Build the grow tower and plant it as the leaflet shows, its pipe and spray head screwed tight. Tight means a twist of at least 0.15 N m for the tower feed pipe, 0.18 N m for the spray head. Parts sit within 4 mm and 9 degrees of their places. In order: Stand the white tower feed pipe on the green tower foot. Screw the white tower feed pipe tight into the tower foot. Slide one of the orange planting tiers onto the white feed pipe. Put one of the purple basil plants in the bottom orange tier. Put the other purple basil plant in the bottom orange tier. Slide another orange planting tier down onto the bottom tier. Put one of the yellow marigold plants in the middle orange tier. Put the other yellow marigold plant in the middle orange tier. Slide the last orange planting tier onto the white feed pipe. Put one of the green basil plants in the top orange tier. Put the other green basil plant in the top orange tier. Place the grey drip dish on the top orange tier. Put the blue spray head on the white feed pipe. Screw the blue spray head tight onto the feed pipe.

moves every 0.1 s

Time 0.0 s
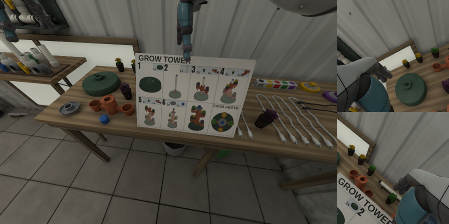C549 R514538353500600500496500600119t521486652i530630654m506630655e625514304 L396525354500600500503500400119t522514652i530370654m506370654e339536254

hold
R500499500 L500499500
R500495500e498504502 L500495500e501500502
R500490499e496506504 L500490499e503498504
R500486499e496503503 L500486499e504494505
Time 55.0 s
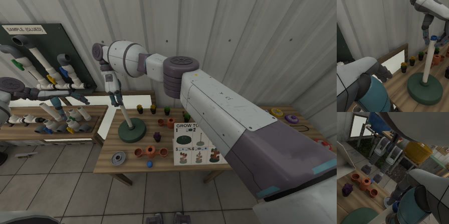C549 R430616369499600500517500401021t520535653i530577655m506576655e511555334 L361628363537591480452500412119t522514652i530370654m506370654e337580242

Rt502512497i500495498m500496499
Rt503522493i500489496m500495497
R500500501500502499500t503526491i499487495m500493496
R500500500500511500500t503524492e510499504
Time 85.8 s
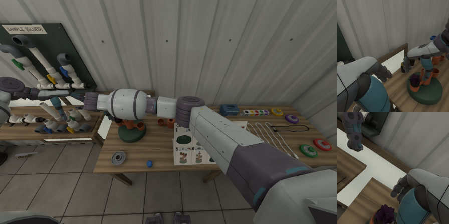C549 R408647374499600502497498600069t521514653i530603655m505603654e524590329 L361628363537591480452500412119t522514652i530370654m506370654e337580242

R500448499e501458516
R500443501e501457516
R499440501e500451515
R500442500e500452512
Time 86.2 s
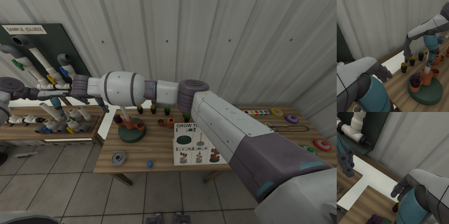C549 R408626374499600501497499600070t521513653i530603655m505603654e525574334 L361628363537591480452500412119t522514652i530370654m506370654e337580242

R500439501e501444511
R503440500e503445509
R507444498e508445508
R522455497499499500500e523453509
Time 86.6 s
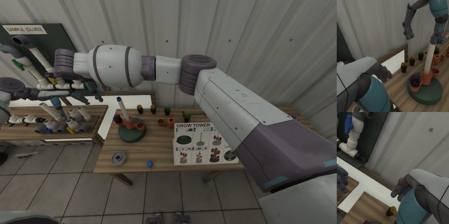C549 R409603373499600501497499600070t521513653i530603655m505603654e526553339 L361629363537590480452500412119t522514652i530370654m506370654e337581242

R537468496500498500500e540468509
R551487495499495500500e555489509
R557499494499492500500e563501507
R560506494499489500500e569506504
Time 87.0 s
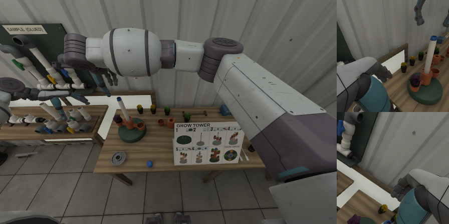C549 R426595371499600501491499600070t521513653i530603655m505603654e546545342 L361629363537591480453500412119t522514652i530370654m506370654e337581242

R559508492499487500500e571511500
R559508492499485500500e572517495
R559508493499484500500
R560509493499484499500
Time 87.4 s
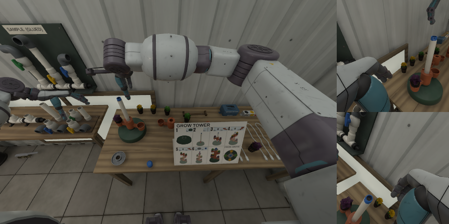C549 R450598368499600501471499596070t521513653i530603655m505603654e575550340 L361628364537591480453500412119t522514652i530370654m506370654e337580242

R560508493499484499500e572507482
R559508493499483500500e572505477
R559508493499483500500e571504473
R559508493499483500500e569504468
